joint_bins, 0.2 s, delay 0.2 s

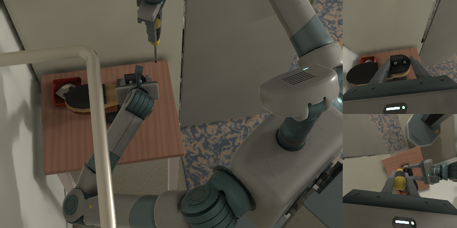R joints 107 21 -84 94 106 -101 -132, 585 -52 418, 1 -1 -100, -45 89 -1, 31. L joints 47 29 -54 129 -147 84 39, 603 25 212, 60 -42 -68, -57 -82 0, 70. Torso joints 711. Base. Camera -95 530 1586, 34 -33 -88, -68 -73 1

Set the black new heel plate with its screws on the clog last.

128 128 128 128 128 128 128 0 128 128 128 128 128 128 128 120 128 128 128 128
